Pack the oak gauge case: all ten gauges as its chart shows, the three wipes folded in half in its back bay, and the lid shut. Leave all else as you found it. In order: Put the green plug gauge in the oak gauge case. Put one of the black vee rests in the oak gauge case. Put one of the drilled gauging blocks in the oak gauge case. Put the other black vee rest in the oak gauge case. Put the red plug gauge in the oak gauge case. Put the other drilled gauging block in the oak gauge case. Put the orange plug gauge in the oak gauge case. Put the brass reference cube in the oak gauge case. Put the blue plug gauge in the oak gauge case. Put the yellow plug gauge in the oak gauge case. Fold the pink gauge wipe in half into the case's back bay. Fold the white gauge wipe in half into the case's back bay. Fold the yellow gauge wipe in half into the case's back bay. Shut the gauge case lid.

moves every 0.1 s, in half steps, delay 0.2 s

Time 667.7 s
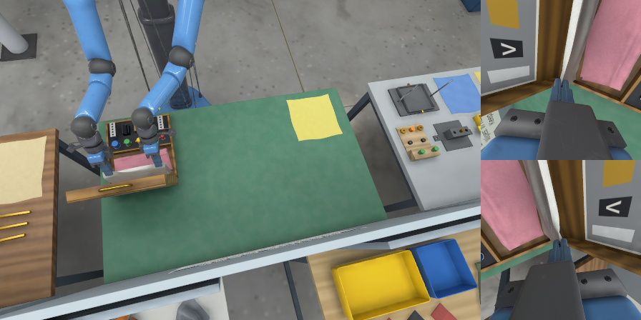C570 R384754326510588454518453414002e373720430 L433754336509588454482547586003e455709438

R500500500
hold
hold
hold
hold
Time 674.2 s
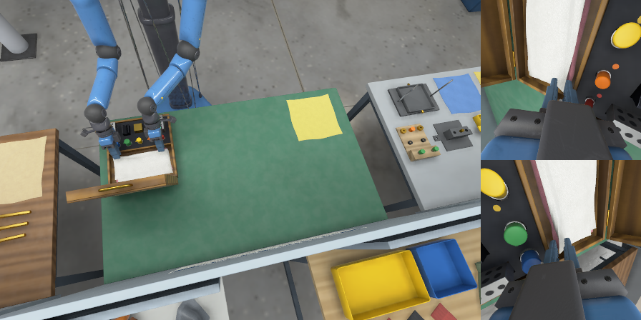C570 R378780354511588454519453414015e370729461 L427780365510588454481547586016e459723462

R498478512 L498478512
R498474512 L498476512
R496470514504500502500 L496470514504500502500
R496466514510500502500 L496464514508500502500
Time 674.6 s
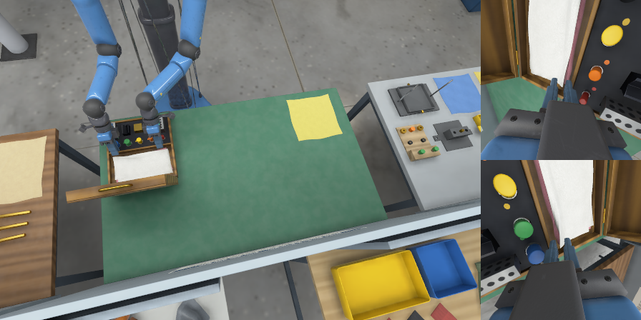C570 R377775357510588454519453414015e370730464 L426775368510588454482547586016e459724464

R498460512512500502500 L498460512510500502500
R498460510512500502500 L498460512512500502500
R498468508508500502500 L498468508510500502500
R500480506506500502500 L498480504
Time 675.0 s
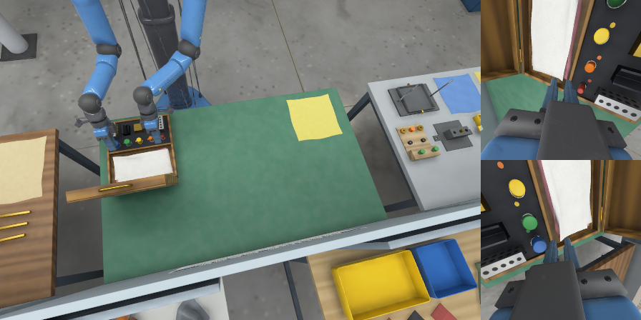C570 R376767361509591459519458411015e370729463 L425767371508591458481542589016e459724464

R500490502 L500490504502500500500
L500496502502500500500
hold
hold
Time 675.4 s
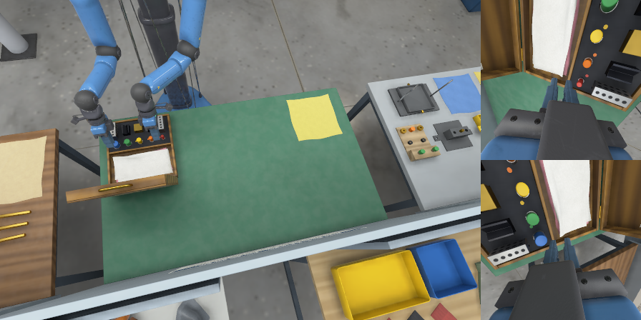C570 R376762362507593463520462410015e370729460 L425762372508592463481538591016e459723462

hold
R512500504502500500500 L512502504502500500500
R528500510504500500505 L528502510504500500505
R552502518506500502500 L552502518506500502500
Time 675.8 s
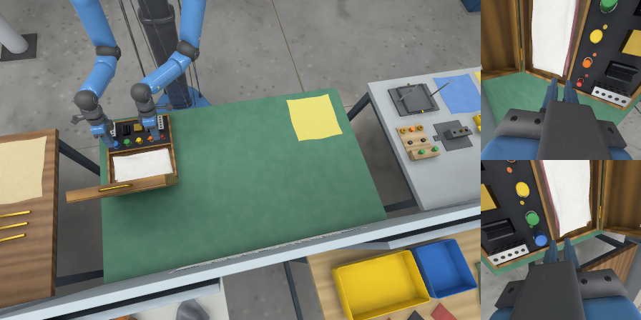C570 R376762362507593463520462409015e370729460 L425762372508593463481537591016e458723462

R572504525510500502509 L570502525508500502509
R582504529512500502500 L582504529512500502500
R584502529512502502504 L586504529512500502504
R586504529512500502500 L586504529512500502500
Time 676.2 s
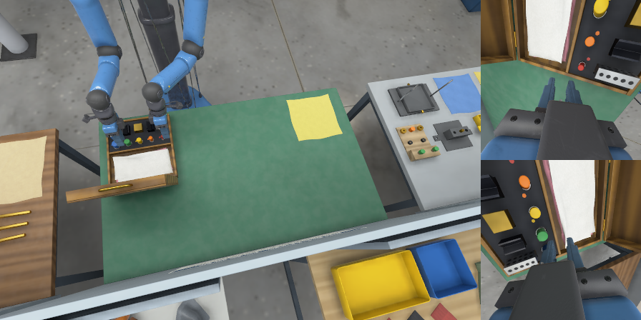C570 R386763365507594468520467408024e371729460 L435763376507594468481533592025e463725466

R586504529512500502503 L584504529512500502503
R584504529512500500500 L584504529512500502500
R584504531512500500504 L586504529512500502504
R586502531512500502500 L586504531512500500500
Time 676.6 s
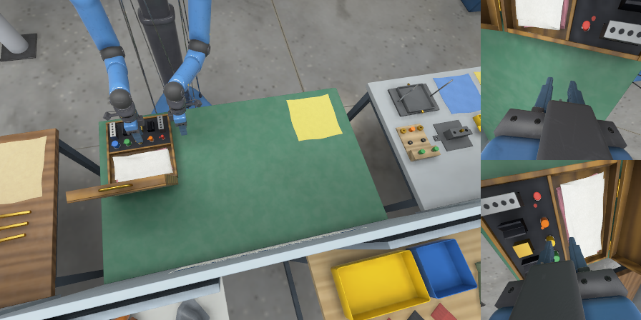C570 R408764372504597477520477405031e375728457 L456764383504597477480523595032e470727471

R586502529512500502504 L586504529512500500504
R584502529512500500500 L584504529512500502500
R584502529512500500504 L584504529512498502504
R584504529512500502500 L584504531512500502500
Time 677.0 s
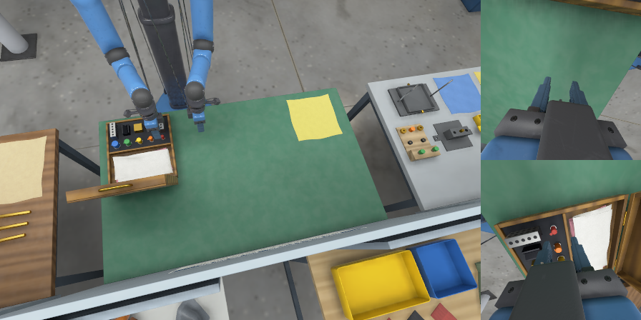C570 R426765379502599486520486403039e382727452 L475765389503599486480514597040e475728474

R584504529512500502503 L584504531512500500503
R582502529512500500500 L582504529510500500500
R576500527510500500500 L576502525510500502500
R556500521508500500500 L556502521508500502500
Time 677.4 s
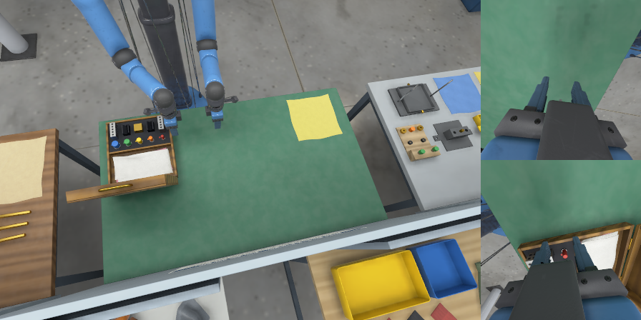C570 R445766385501600495520495402046e391724447 L494766396501600495480505598047e478728475

R534502512506500500500 L536502512506500500500
R516500506 L516500506
hold
L498498500
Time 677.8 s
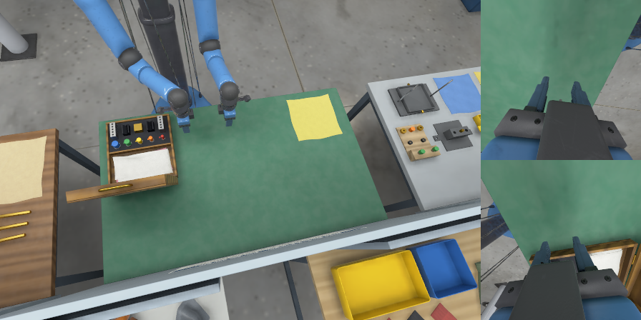C570 R456766389500600500520500402046e399720444 L505766400499600500480500598047e481728473

hold
R500500500
B500503500
B500508500
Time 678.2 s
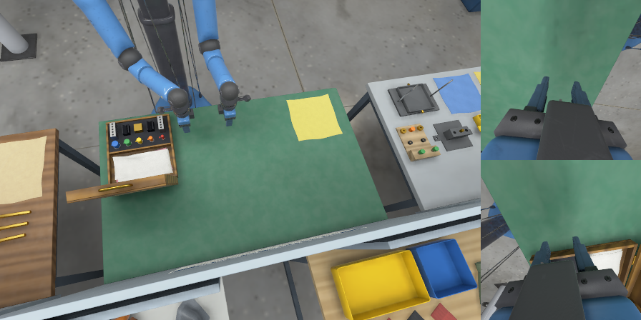C570 R456766389500600500520500402046e399720444 L505766400500600500480500598047e482728473

B500513500
B500518500
B500524500
B500529500
